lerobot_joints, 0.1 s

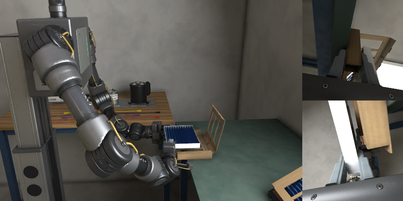R joints 34 35 -83 76 5 41 132, 480 -70 56, 21 98 0, 0 0 -100, 21. L joints 8 17 -63 76 48 6 -62, 529 122 15, 97 -24 1, -1 -1 100, 29. Torso joints 843. Base. Camera 339 -1095 602, 5 95 -31, 100 -6 -2
{"right_j1.pos": 34.4, "right_j2.pos": 34.7, "right_j3.pos": -83.0, "right_j4.pos": 75.8, "right_j5.pos": 5.5, "right_j6.pos": 41.4, "right_j7.pos": 131.9, "right_grip.pos": 19, "left_j1.pos": 7.9, "left_j2.pos": 17.4, "left_j3.pos": -62.9, "left_j4.pos": 76.5, "left_j5.pos": 47.6, "left_j6.pos": 6.3, "left_j7.pos": -61.6, "left_grip.pos": 26, "t1.pos": 843.3, "forward.pos": 0.0, "left.pos": 0.0, "turn_left.pos": 0.0}

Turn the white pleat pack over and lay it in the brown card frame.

{"right_j1.pos": 34.1, "right_j2.pos": 34.0, "right_j3.pos": -83.0, "right_j4.pos": 74.4, "right_j5.pos": 5.5, "right_j6.pos": 42.2, "right_j7.pos": 131.7, "right_grip.pos": 17, "left_j1.pos": 7.9, "left_j2.pos": 17.5, "left_j3.pos": -62.9, "left_j4.pos": 76.5, "left_j5.pos": 47.4, "left_j6.pos": 6.0, "left_j7.pos": -61.5, "left_grip.pos": 0, "t1.pos": 843.2, "forward.pos": 0.0, "left.pos": 0.0, "turn_left.pos": 0.0}
